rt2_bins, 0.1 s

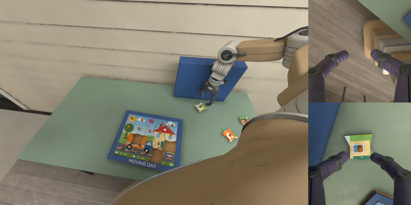R 316 -533 73, 0 0 -100, -97 26 0, 34, tips 0 -26 146, 0 25 147. L 319 287 327, 0 -1 -100, -4 -100 1, 35, tips 0 26 146, 0 -26 146. Base. Head -31 52. Camera 85 -41 627, 53 -32 -78, -52 -85 0

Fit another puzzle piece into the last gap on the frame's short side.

0 128 128 126 128 128 128 190 128 130 128 128 126 128 128 128 128 128 128 128 183 128 128 128 128 128 128 128 128 128 128 128
